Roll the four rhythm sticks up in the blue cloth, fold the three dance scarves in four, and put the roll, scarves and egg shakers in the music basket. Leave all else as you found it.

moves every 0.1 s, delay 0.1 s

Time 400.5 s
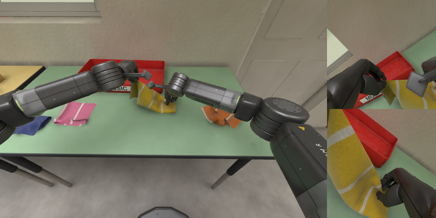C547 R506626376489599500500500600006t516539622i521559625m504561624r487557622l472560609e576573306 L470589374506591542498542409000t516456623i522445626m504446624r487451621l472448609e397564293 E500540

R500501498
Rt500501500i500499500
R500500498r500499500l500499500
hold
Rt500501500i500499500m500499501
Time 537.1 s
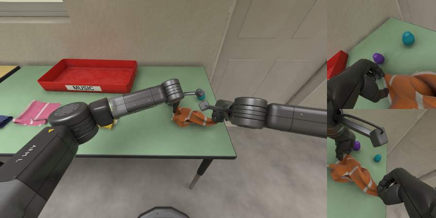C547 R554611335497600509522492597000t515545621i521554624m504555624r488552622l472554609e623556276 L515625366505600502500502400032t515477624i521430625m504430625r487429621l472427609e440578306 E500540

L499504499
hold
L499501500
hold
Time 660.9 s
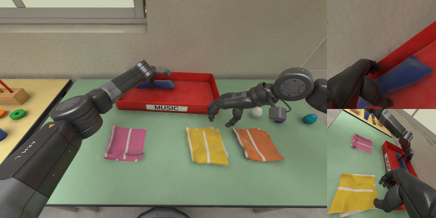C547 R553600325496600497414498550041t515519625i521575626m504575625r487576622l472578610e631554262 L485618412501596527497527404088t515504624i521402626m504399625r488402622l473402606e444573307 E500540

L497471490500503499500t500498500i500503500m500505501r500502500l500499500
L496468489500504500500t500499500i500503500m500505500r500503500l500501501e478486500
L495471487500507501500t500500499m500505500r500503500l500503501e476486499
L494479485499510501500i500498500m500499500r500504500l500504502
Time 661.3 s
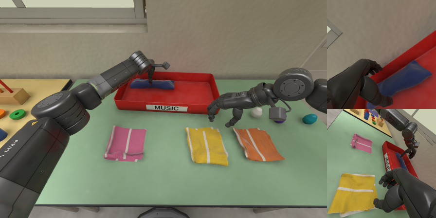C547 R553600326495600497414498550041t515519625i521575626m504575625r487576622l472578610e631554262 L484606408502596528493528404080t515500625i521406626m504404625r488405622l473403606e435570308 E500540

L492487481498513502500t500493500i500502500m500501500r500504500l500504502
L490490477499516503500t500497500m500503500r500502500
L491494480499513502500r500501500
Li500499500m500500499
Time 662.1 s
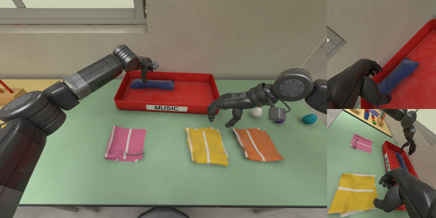C547 R553600326496600497414498550041t515519625i521575626m504575625r487576622l472578610e631554262 L481600399504597525472525407071t515495624i521410626m504409625r488409622l473408608e421567305 E500540

L491496482500509502500t500497500i500500499m500501500
L485494469499515503500t500499500i500499500r499500500
L481494461499518503500t500497500i500504500m500505500r500503500l500503501
L481495459498519503500t500496500i500503500m500502500r500505500l500504500e459496480
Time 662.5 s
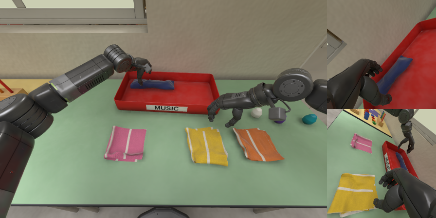C547 R553600326495600497414498550041t515519625i521575626m504575625r487576622l472578610e632554262 L477598391505597524458524412069t515494624i521409625m504410625r487411622l473409609e413567302 E500540

L480496458498519503500t499500500i501500500m500501500r500501500l500503500
L480497457498519504500t500496500i500503500m500504500r500503500l500503500
L480498457498519504500t500496500i500505500m500505500r500504500l500503500
L481499459498519503500i500505500l500504500
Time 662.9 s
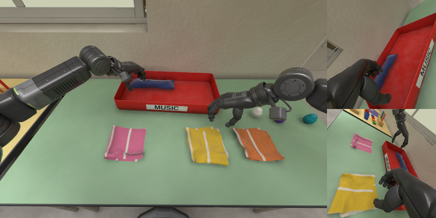C547 R553600325496600497414498550041t515519625i521575626m504575625r487576622l472578610e632553262 L468596372506598521434519428060t515490624i521414625m504415625r488415622l473415609e395566291 E500540

L482500461499519503500t500496500i500505500m500505500r500505500l500503500
L483502461500519503500t500497500i500505500m500505500r500504500l500502500
L483504461501519504500t500496500i500503500m500501500
L483505461501518504500t500501500m500501500r500501500e478498475
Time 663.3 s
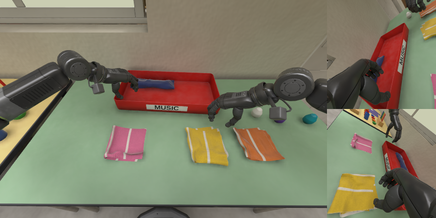C547 R553600325496600497414498550041t515519625i521575626m504575625r487576622l472578610e632553262 L462596359506598520418516445051t515486624i521420625m504420625r488420622l473418609e387566284 E500540

L482507460501518504500t500499500i500501500m500501500r500501500l500502500e479498474
L482508460501519503500t500494499i500504499m500503499r500502500l500503500e481499474
L483510461501519503500t500497500i500503500m500503500
L485511463501519503500t500496500i500503500r500502500
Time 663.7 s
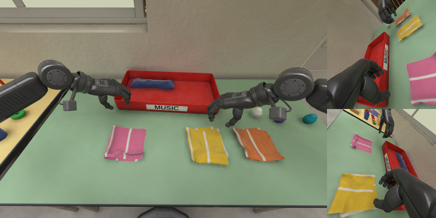C547 R553600325496600497414498550041t515519625i521575626m504575625r487576622l472578610e632554262 L455599343506598521406513468046t515483624i521423625m504422625r488422622l473420609e378566273 E500540

L486513466501519504500t500501500i500500501m500500501
L487514469501518504500t500498500i500501500m500501500r500502500l500501500
L489515472500514503500t500494499i500503499m500502499
L492516476500510502500t499500500i500501500m500501500
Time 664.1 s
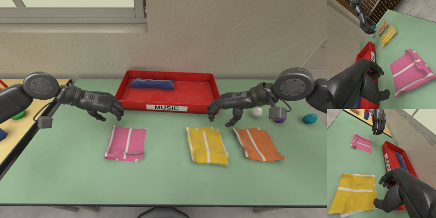C547 R553600325496600497414498550041t515519625i521575626m504575625r487576622l472578610e632554262 L450604330506597521401508492043t515481624i521424625m504423625r488424622l473421609e373567264 E500540

L494519480m500501500
L495520484t500503501
L497518488m500501500
L498514492
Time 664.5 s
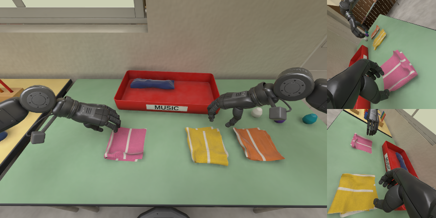C547 R553600325496600497414498550041t515519625i521575626m504575625r487576622l472578610e632554262 L447612322506598521400507498042t515481625i521424626m504424625r488425622l473422609e370567257 E500540

hold
L499503499
hold
hold
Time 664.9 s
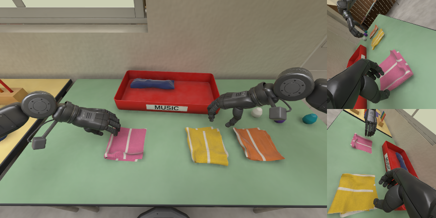C547 R553600325496600497414498550041t515519625i521575626m504575625r487576622l472578610e632554262 L447614321506598521400507498042t515481625i521424626m504425625r488425622l473422609e370568256 E500540

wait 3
L501501500
hold
hold
L500501500
hold
Lt500499500i500502500m500501500r500501500
L500505499500501500500m500502500l500502500
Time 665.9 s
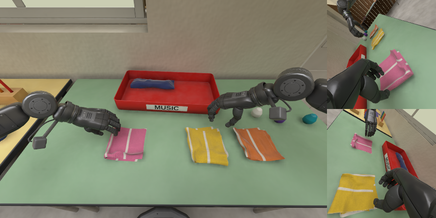C547 R553600325496600497414498550041t515519625i521575626m504575625r487576622l472578610e632554262 L447614321506598521400507498042t515481625i521424626m504425625r488425622l473422609e370568256 E500540

L500510498t500498500m500501500r500502500l500501500
L500516497i500501500r500503500l500504500
L500519497500501500500t500492499i500504500m500501500r500503500l500504500
L500519498t500497500i500503500m500503500l500502500
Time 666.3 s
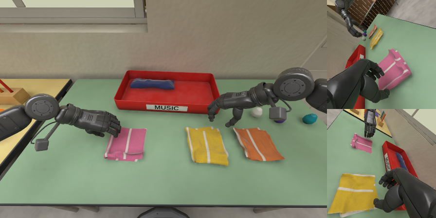C547 R553600325496600497414498550041t515519625i521575626m504575625r487576622l472578610e632554262 L447617321507598520400507499039t515480625i521426626m504426625r488426622l473423609e370569256 E500540

L500517499t500495499i500503499m500502500l500502500
L500514500t500501500i500501500m500502500
L500512500m500501500e500500500
L500509500
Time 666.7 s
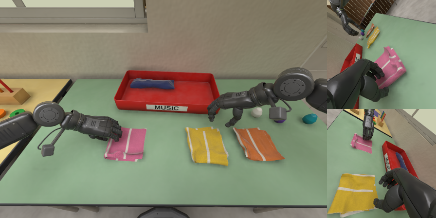C547 R553600325496600497414498550041t515519625i521575626m504575625r487576622l472578610e632554262 L447624320507598520400507500031t515475624i521430625m504428625r488428622l473427609e370571256 E500540

L500506499
hold
hold
hold
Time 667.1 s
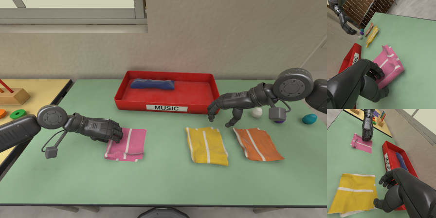C547 R553600326496600497414498550041t515519625i521575626m504575625r487576622l472578610e632554262 L447627321507598521400507500032t515476624i521430626m504429625r488428622l473427609e370571256 E500540

L500502500
Lt500501500
L500503500
L500504500
hold
L500503500
hold
Lt500501501
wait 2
Lt500502501
Lt499500500i500501500r500503500l500502500
L501504500500500499500t500495499i500503499m500501500r500507500l500506500
L502504500t500494499i500504500
